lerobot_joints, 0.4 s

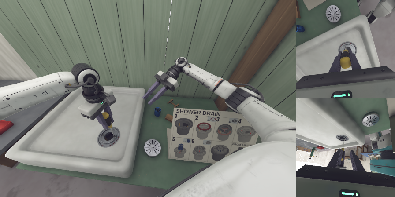R joints 59 49 -50 72 -57 90 97, 499 -194 271, -14 83 -55, -98 -19 -3, 40. L joints 90 15 -90 86 -90 90 -65, 474 26 223, 1 0 -100, -69 72 0, 29. Torso joints 394. Base. Head -25 42. Camera 146 -35 630, 68 -31 -67, -42 -91 0
{"right_j1.pos": 59.4, "right_j2.pos": 48.8, "right_j3.pos": -50.4, "right_j4.pos": 71.8, "right_j5.pos": -57.1, "right_j6.pos": 90.3, "right_j7.pos": 97.3, "right_grip.pos": 31, "left_j1.pos": 90.5, "left_j2.pos": 15.0, "left_j3.pos": -90.3, "left_j4.pos": 85.7, "left_j5.pos": -90.0, "left_j6.pos": 89.9, "left_j7.pos": -65.3, "left_grip.pos": 23, "t1.pos": 394.3, "forward.pos": 0.0, "left.pos": 0.0, "turn_left.pos": 0.0, "pan.pos": -24.6, "tilt.pos": 42.0}

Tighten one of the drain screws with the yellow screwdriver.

{"right_j1.pos": 59.4, "right_j2.pos": 48.7, "right_j3.pos": -50.4, "right_j4.pos": 71.6, "right_j5.pos": -57.1, "right_j6.pos": 90.4, "right_j7.pos": 97.2, "right_grip.pos": 31, "left_j1.pos": 90.0, "left_j2.pos": 15.0, "left_j3.pos": -90.2, "left_j4.pos": 85.4, "left_j5.pos": -90.3, "left_j6.pos": 89.8, "left_j7.pos": -116.3, "left_grip.pos": 0, "t1.pos": 394.2, "forward.pos": -0.1, "left.pos": 0.0, "turn_left.pos": 0.0, "pan.pos": -24.4, "tilt.pos": 42.0}
